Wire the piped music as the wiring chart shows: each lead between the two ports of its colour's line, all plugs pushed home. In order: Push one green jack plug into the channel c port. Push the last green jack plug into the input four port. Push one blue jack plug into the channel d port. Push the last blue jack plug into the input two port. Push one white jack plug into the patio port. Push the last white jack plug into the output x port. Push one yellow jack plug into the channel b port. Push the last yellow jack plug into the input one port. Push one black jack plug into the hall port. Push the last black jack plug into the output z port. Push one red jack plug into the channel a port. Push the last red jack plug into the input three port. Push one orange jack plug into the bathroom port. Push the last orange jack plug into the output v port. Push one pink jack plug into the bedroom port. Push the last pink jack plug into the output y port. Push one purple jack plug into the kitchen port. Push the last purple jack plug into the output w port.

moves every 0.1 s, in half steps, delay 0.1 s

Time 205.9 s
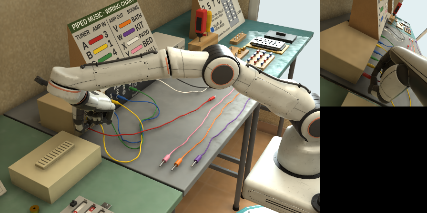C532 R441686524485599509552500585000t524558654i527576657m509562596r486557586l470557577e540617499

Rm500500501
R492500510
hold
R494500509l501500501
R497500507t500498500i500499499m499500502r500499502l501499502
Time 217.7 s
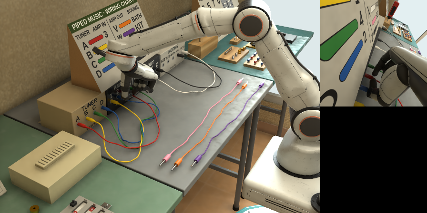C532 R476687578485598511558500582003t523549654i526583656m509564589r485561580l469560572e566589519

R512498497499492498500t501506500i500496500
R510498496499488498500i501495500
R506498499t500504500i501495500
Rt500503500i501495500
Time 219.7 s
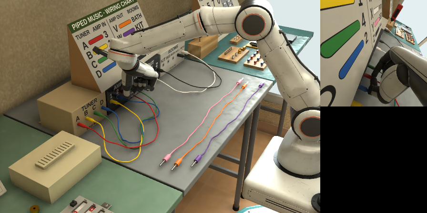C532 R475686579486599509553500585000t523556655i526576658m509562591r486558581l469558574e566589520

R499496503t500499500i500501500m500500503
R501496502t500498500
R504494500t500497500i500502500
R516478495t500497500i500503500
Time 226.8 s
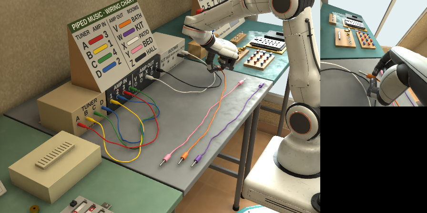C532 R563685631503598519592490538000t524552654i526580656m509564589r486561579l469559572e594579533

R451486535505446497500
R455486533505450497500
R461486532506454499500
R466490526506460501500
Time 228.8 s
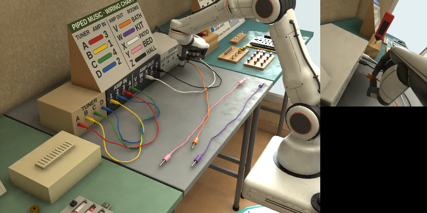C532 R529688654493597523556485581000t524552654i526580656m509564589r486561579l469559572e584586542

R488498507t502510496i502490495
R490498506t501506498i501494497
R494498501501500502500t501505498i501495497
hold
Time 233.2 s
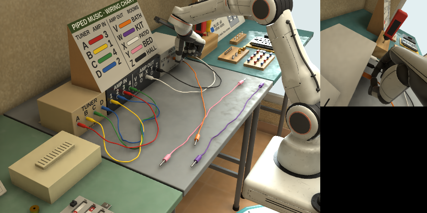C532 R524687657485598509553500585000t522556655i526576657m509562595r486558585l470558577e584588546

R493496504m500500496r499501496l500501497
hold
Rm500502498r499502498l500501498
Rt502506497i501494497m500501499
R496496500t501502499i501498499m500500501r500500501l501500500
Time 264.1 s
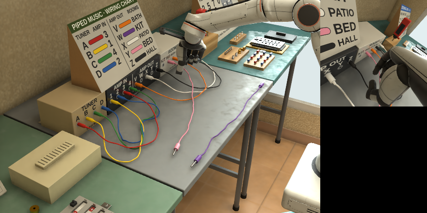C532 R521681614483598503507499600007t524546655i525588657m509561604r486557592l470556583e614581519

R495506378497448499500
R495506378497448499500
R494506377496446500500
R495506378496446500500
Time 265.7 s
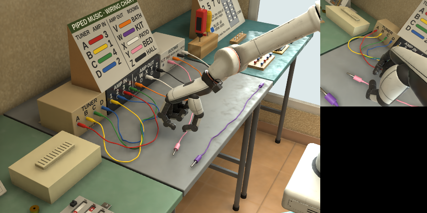C532 R518689521495599485404499528007t524546655i525588657m509562605r486557594l470556585e638573499

hold
hold
hold
R500498500
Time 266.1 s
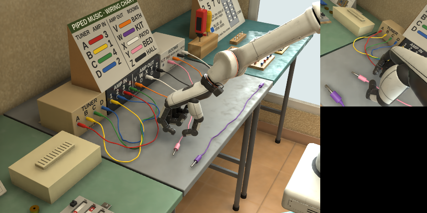C532 R517690520495599484403499526007t524546655i525588657m509562605r486557594l470556585e637573500

R500502496
R497514483500504500500
R496526474500508500500
R497532476500508500500
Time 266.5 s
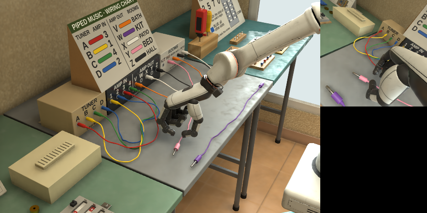C532 R517691518495599484404500527007t524546655i525588657m509562605r486557594l470556585e637573500

R497530483
R500524493500502500500
R502516499
R501506502
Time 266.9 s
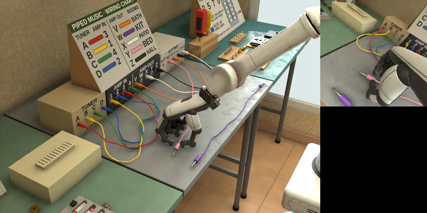C532 R516699515495599484405500531007t524546655i525588657m509562605r486557594l470556585e633574500

hold
hold
Rt500504500i500495500
hold
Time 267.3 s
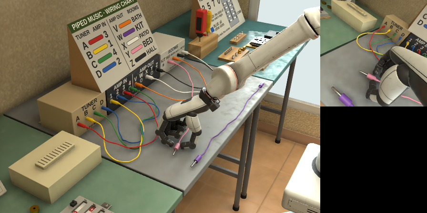C532 R516699515495599484405500531007t524546654i525588657m509562605r486557594l470556585e632574500

Rt500504500i500495500
Rt500503500i501495500
Rt500498500i501495500
Rt500500499i500498498l501500499
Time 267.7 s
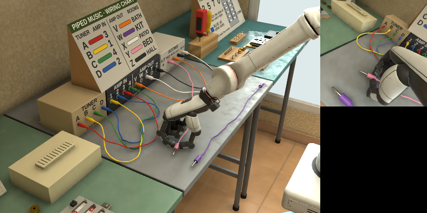C532 R516699515495599484405500531000t524550655i526582657m509562605r486557594l470556585e632574500

R502500499t501504498i501497497m500500496r499501497l501500497
Rt501508497i501495497r500500496l501501496
Rm500500495r500500496l501501496
Rt501507497i501494497m500500495r500500496l501501496
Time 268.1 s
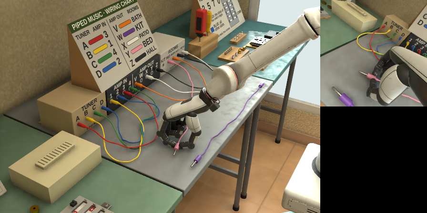C532 R516699515495599484405500531000t524551654i526581656m509562602r486557590l470556581e632574500

Rr500500496l500501497
Rm500500496r500501496l500501497
Rm500500496r500501496l500501497
R502492503t501509496i501491496m500500496r499501496l500501497
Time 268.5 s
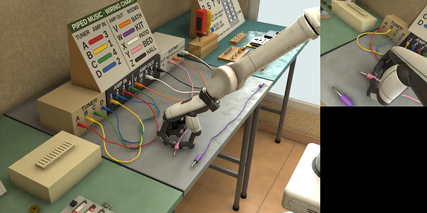C532 R516699515495599484405500531000t525551654i526581656m509562596r486558585l470558577e632574500

R503476508500502500500t501511495i501489495m500500496r499501496l500501497
R504462518498508501500t502512495m500501496l500501497
R507464538498518501500i502489495r500502498
R509472556500528500500m500502498
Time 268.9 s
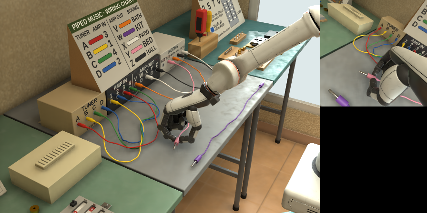C532 R517694517493598483406500535000t524552654i526580656m509563590r486559581l469559573e635573500

R508478566502534499500m500501499r500502499
R508484566502536499500
R507488564502536499500
R507488568502538499500
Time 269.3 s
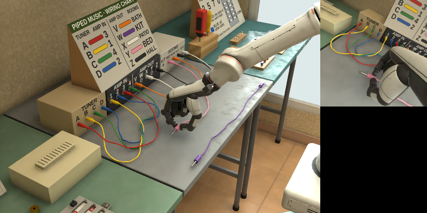C532 R518690531490598485418500557000t525552654i526580656m509564589r486561580l469559572e638573499

R508486577503544501500
R508486585503548501500
R509486593503552501500
R509488598502558499500
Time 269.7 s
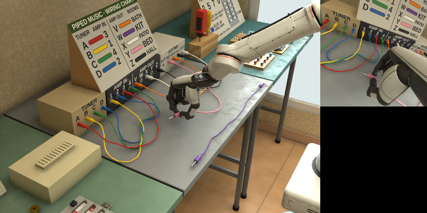C532 R519687550484598490445500583000t525552654i526580656m509564589r486561580l469559572e636573501

R512490601503560498500
R510490600504560500500
R509490598504560500500
R508490599503558498500
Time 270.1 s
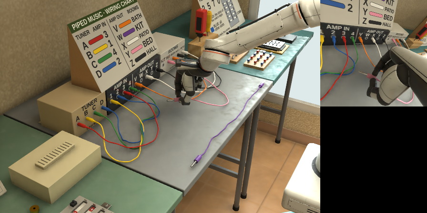C532 R521685572482598498486500599000t525552654i526580656m509564589r486561580l469559572e627575505

R508490599502558499500
R510490595502558499500
R509492586503552498500
R507492578503546498500
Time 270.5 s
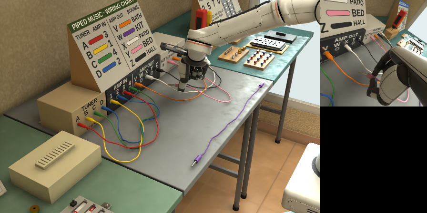C532 R522683590482598504522500597000t525552654i526580656m509564589r486561580l469559572e617578511

R503496569502540499500
R501498558502534499500
R495506545502524499500
R490508530502514499500
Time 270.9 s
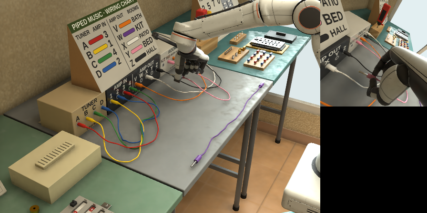C532 R523682605485598509549499587000t525552654i526580656m509564589r486561580l469559572e606584518

R495506515
R500502504
hold
hold
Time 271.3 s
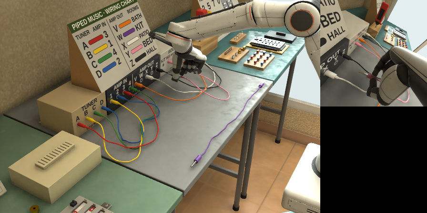C532 R521683608486598510552498585000t525552654i526580656m509564589r486561580l469559572e602587521

R480506510501502502500
R462516522501506502500
R450522529500506500500
R450518529500506500500
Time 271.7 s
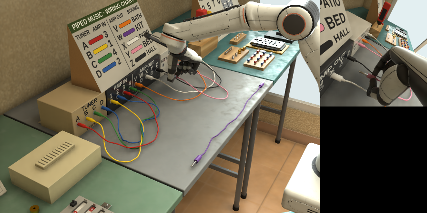C532 R514686612486598511555498584000t525552654i526580656m509564589r486561580l469559572e595593525

R455510526
R462504522
R473498517
R484498512
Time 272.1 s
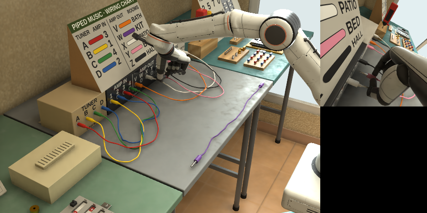C532 R506688616487599511556498583000t525552654i526580656m509564589r486561580l469559572e587602529

R489498509i502488494
R490498506
R495498503501500502500
hold
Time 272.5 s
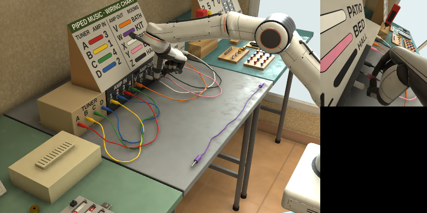C532 R503688618486598511556498583000t525552654i526580657m509564589r486561580l469559572e586604530

hold
hold
R497498502t502515493i503485492
R492498505t503521489i505479487
R490498506t503522489i505478487
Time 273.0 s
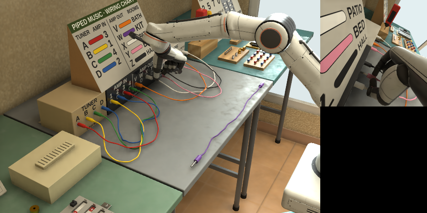C532 R503688618486598512556498583000t525552654i526580657m509564589r486561580l469559572e586604530

R492496505
R492496505t503522489
R492498505
hold
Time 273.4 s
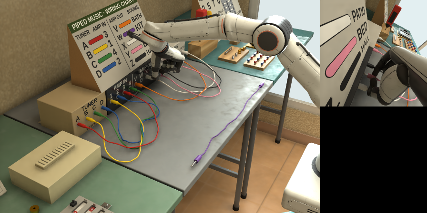C532 R501688619486598512557498582000t524553654i526580657m509564589r486561580l469559572e584606531

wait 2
R498500501t504520490i505479488m500500501r499500501l500500501
R500500500t502510495i502489494m500498507r500499502l502497503
Rt501499499i500500498m500497509r500497509l501498506
R502500499t501495501i500505500m500499508r500497512l501498507
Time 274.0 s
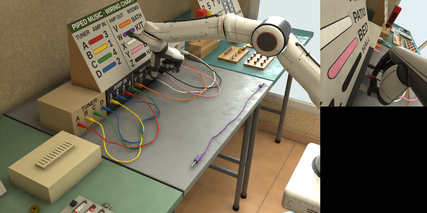C532 R501687620486598512556498582000t524553654i526580657m509563591r486560581l469558574e584607532

Rt501495501m500500505l500499505
R505500497t501495501i500504500m500500503r500501504
R510500494i499501500m500500503r500500502l500500502
R515500490t500496501m500500503l500500502
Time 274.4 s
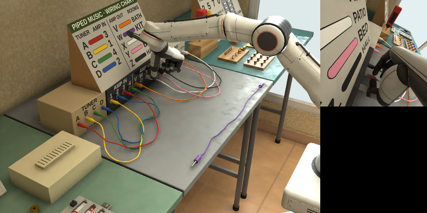C532 R501687620486598512556498583002t525550654i526586657m509561600r486557593l469556581e584606531

R517500489i500499500m500500503l500500503
R516500492500498500500t499503501i500497500m500501504l501499503
R513500494497494499500t499506500i501495500
R513502494496492500500i501495500
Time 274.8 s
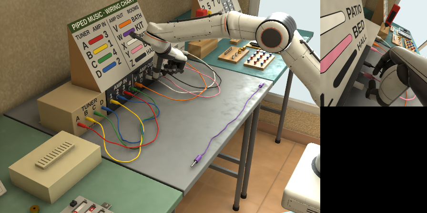C532 R504688618485598512556499583005t525547655i525585657m509561604r486557594l469556584e587603530

Rt500504500i501494500
R504498500500498500500t500503500i501495500
Rt500503500i500494500
Rt500504500i500494500
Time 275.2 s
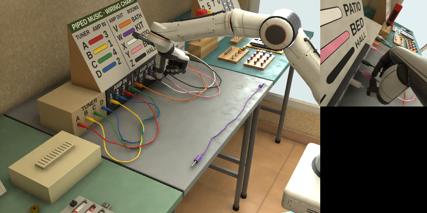C532 R505688617485598509552500585000t525554655i527578657m509562606r486557594l470555585e589600530

R500496500t500504500i500500499
R498494501t500503499i501496498m500500499r500500499l500501499
R493492504t500504497i501494497m500500496r500501497l500501497
R490492506t501504497m500499495r500500496l501500496
